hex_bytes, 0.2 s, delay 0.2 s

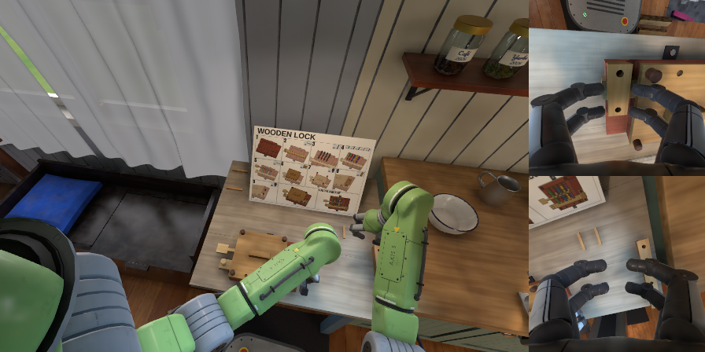R 318 689 323, 5 98 17, 90 3 -43, 24, tips 18 -20 131, 18 20 130, -18 19 131, -18 -19 130. L 91 793 242, -17 98 3, -97 -18 16, 33, tips 18 26 130, 18 -24 130, -18 -24 130, -18 25 131. Base. Camera 1648, 0 78 63, 100 0 0

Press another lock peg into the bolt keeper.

800800800800800800CFD80080080080080080080080080080080080080481379D846806801B45800800800800800800800800800800800800800800800
